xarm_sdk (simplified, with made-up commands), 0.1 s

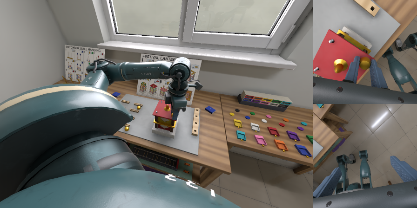R 361 -208 382, 0 0 -100, 0 -100 0, 110. L 364 260 168, 1 0 -100, -61 -79 0, 24. Base. Head 48 42. Camera 85 62 530, 49 56 -67, 75 -66 0
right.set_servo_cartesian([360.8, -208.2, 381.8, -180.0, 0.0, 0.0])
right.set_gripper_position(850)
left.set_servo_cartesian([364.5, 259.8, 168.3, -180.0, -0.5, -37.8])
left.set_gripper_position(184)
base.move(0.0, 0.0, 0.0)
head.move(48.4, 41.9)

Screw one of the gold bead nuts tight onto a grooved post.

right.set_servo_cartesian([360.9, -208.0, 382.3, -180.0, 0.0, 0.0])
left.set_servo_cartesian([364.5, 259.8, 166.3, -180.0, -0.5, -67.8])
left.set_gripper_position(0)
